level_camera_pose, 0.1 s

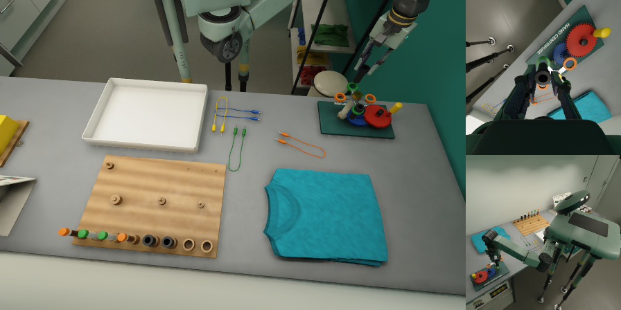R 437 496 567, 0 100 0, 68 0 -73, 28. Base. Camera 720, 0 90 44, 100 0 0
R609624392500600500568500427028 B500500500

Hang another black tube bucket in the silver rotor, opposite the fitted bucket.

R609627392500600501568500426000
